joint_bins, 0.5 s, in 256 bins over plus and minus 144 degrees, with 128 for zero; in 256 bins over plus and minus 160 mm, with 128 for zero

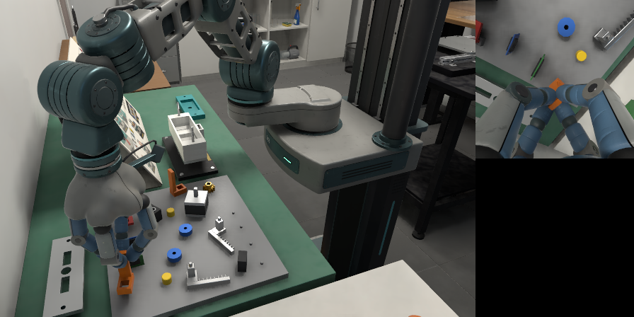R joints 9 -51 40 73 0 67 -33, 573 296 939, 0 0 -100, 25 97 0, 2, tips 0 -10 157, 15 0 157, 0 11 157, -15 0 157. Torso joints 590. Base. Camera 545 741 1359, -30 -80 -53, -93 36 -1

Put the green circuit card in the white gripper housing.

128 127 128 129 128 127 129 0 128 128 128 128 128 128 128 128 128 128 128 128 128 128 128 128
